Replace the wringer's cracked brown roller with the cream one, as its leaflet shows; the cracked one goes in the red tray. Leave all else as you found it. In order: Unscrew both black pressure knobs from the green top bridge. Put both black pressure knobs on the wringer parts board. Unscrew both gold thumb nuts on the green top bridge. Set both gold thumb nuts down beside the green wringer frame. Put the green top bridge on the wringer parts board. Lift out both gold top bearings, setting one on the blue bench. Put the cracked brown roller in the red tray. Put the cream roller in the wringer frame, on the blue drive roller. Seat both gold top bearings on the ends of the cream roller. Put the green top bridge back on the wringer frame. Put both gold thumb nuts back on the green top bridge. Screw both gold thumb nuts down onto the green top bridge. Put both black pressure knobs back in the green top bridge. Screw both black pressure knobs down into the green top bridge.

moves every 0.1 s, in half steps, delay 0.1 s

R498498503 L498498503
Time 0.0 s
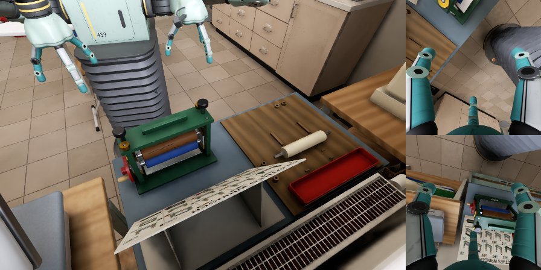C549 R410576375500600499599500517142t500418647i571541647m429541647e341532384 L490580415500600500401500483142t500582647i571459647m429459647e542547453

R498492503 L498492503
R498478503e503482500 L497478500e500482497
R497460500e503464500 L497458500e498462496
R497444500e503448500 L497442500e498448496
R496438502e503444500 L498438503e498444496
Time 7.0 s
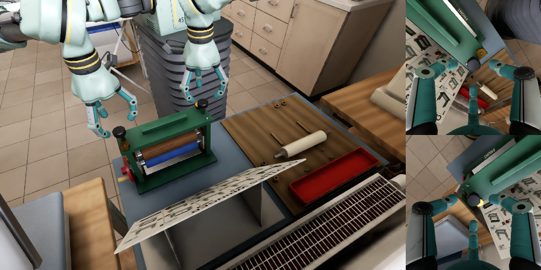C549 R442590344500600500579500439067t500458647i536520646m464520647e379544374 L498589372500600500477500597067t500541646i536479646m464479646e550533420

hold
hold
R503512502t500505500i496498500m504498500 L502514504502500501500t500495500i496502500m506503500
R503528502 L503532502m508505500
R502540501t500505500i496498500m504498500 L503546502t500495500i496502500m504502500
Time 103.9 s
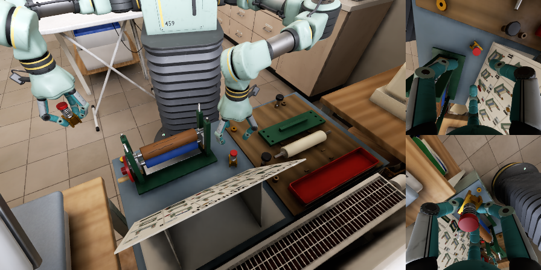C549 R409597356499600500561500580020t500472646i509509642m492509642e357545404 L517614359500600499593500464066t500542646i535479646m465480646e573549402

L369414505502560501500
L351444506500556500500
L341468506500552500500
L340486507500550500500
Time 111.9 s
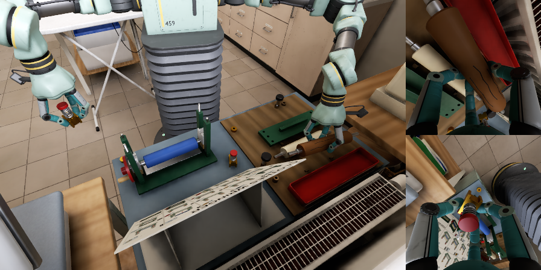C549 R409597356499600500561500580020t500472646i509509642m492509642e357546404 L598637362509596472532471410033t500535646i511484641m490484641e612557443

hold
L499496479498496499500
L497500452498492499500
L495504418500488500500
L494508397500486500500
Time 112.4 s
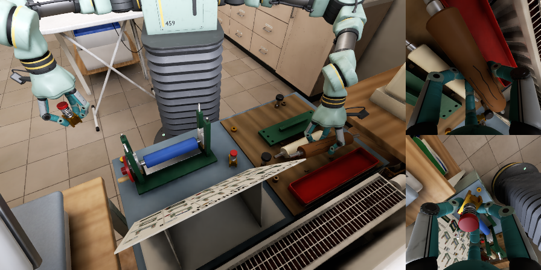C549 R409597356499600500561501580020t500472646i509509642m492509642e357546404 L598638357510596472534471411033t500535646i511484641m490484641e608558436

L495522392498484499500
L497538404498486499500
R499496504 L496548436498490499500
L497550468
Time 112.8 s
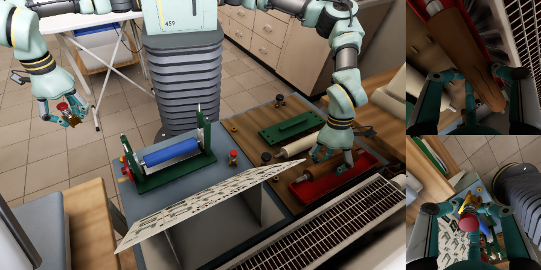C549 R409597356499600500561500580020t500472646i509509642m492509642e357546404 L597643339512596474542471414033t500535646i510484641m490484641e596564421

L499540492
L500526500
L500512503
hold
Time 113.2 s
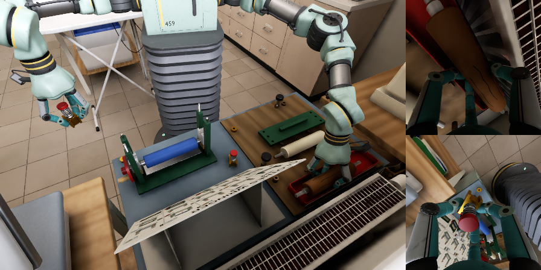C549 R409597356499600500561501580020t500472646i509509642m492509642e357546404 L597651337513596474543471414033t500535646i510484641m490484641e593569418

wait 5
L499494504
hold
hold
L500496503t500476491i492509494m509510494
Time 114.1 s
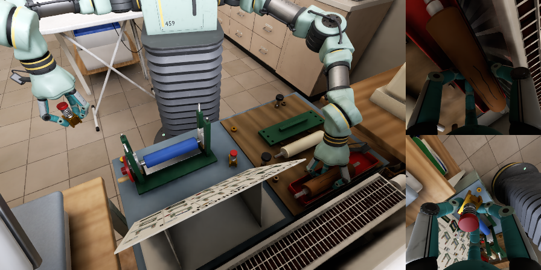C549 R409597356499600500561500580020t500472646i509509642m492509642e357546404 L597652337513596474543471414033t500535646i510484641m490484641e593569419

L502496501t500487496i503502500m498503500
L500496500t500501500i516495505m484495505
Lt500506500i521493505m478493505
L499494502t500507501i523493505m476493505
L500490503t500506500i518496502m481496502
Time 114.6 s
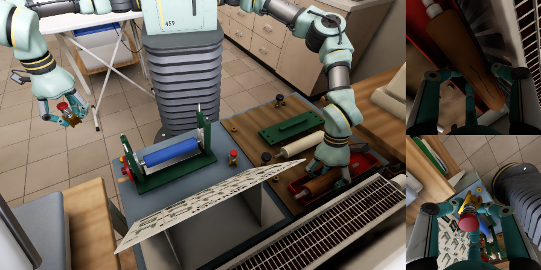C549 R409597356499600500561500580020t500472646i509509642m492509642e357546404 L597651336513596473543471414054t500538646i525478646m474478646e592569418

L498474509t500502500i514499500m486499500
L496454515i510502500m492503500
L493434522t500499500i500504500m502504500e523454516
L487424533502500501500i495503500m506503500e526446515
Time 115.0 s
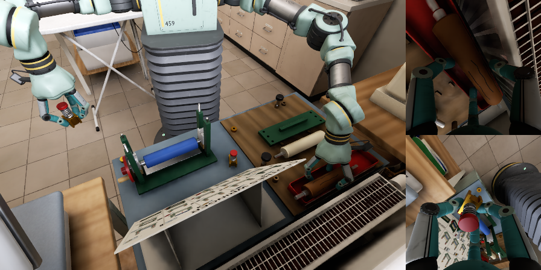C549 R409597356499600500561500580020t500472646i509509642m492509642e357546404 L597647337513596474543470414075t500541646i542478647m458478647e595565420

L485426559508500503500i493502500
L484436586515500507500
L484460612523500510500
L484484625527500514500m501500500
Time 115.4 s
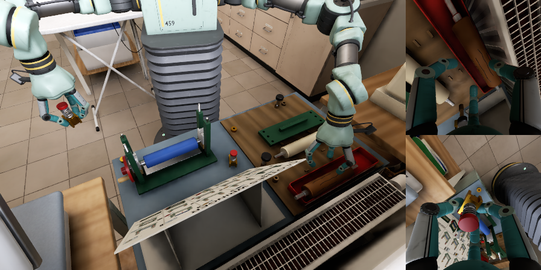C549 R409597356499600500561500580020t500472646i509509642m492509642e357546404 L594635347511597478543475413066t500541647i536480647m464480647e603555428

L485502630529500515500
L487508624527500514500
L487506604523500513500
L490504581518500509500
